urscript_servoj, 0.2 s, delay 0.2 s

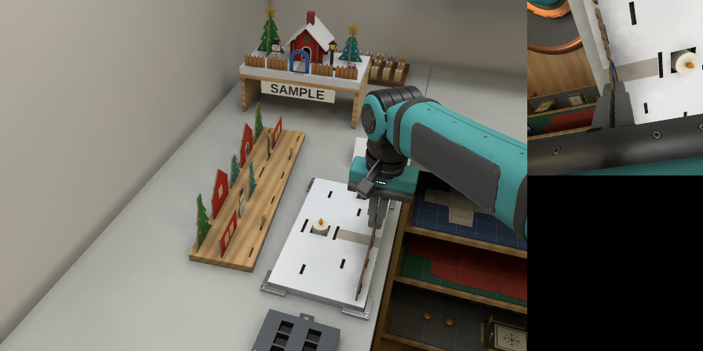R joints 25 -26 129 0 77 35, 353 -134 891, 0 0 -100, 87 50 0, 2. Camera -29 444 1497, 62 -51 -60, -64 -77 -1
servoj([0.4325, -0.4621, 2.2560, 0.0021, 1.3446, 0.6159])
rq_move(249)

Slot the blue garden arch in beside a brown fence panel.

servoj([0.4334, -0.4618, 2.2554, 0.0015, 1.3455, 0.6151])
rq_move(184)
